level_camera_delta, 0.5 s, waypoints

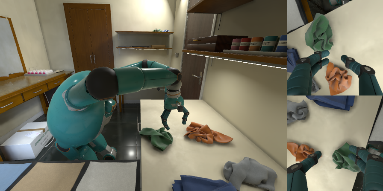R 159 350 540, 15 99 0, -97 15 -19, 69, tips 0 -44 145, 12 43 147, -12 42 147. L 167 387 804, -9 94 -33, 27 34 90, 29, tips 0 24 146, 12 -22 147, -12 -23 147. Base. Camera 1347, 0 36 93, 100 -1 0

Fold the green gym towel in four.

R482507507501507508501t500500500i500500500m500500500 L500537488503446538501t500500500i500500500m500500500 B500500500
